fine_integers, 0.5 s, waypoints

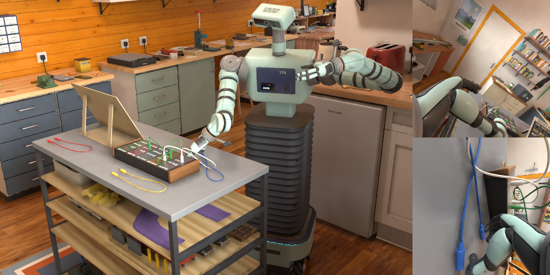R 578 -243 8, -40 -48 -78, 86 -50 -14, 33, tips 13 8 92, 13 71 93, 5 36 63. L 515 186 380, -3 -98 -18, -99 1 13, 81, tips 13 10 103, 18 -89 104, 3 -89 105. Base. Camera 2167 454 748, -87 -35 -35, -36 93 -4
57801,-24347,772,23754,14457,-9236,3311,1292,782,9236,1255,7068,9267,547,3639,6273,51486,18611,37989,13827,-12480,10072,8060,1268,1026,10333,1784,-8897,10428,342,-8946,10526,0,0,0

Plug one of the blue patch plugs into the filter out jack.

58271,-24510,631,23856,13966,-8993,1837,1395,1921,9018,1355,6020,9155,548,3605,6216,51464,18632,37998,13824,-12481,10073,8060,1268,1025,10334,1784,-8897,10428,342,-8946,10526,-1,23,2
